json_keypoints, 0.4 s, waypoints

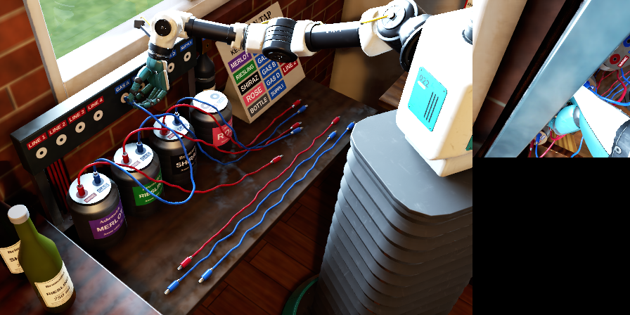R 575 -516 287, 82 39 -42, -39 -16 -91, 7, tips 13 36 124, 28 58 126, 2 58 126, -13 54 123, -28 53 109. Base. Camera 710 596 1187, -26 -65 -72, -93 36 1
{"arm": {"points": [476.3, -562.7, 337.6, 579.9, -514.0, 299.1, 569.2, -518.3, 274.3], "thumb": [13.0, 35.6, 124.2], "index": [28.3, 58.2, 126.0], "middle": [2.2, 57.7, 126.1], "ring": [-13.2, 54.0, 122.6], "little": [-27.8, 52.6, 109.3]}, "base": [0.0, 0.0, 0.000]}

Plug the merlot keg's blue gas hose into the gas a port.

{"arm": {"points": [480.4, -570.2, 340.7, 583.2, -523.3, 299.2, 575.4, -526.6, 281.0], "thumb": [20.1, 74.7, 104.2], "index": [19.3, 36.2, 116.1], "middle": [4.8, 45.4, 119.8], "ring": [-11.7, 46.6, 119.4]}, "base": [-0.1, -0.3, 0.000]}
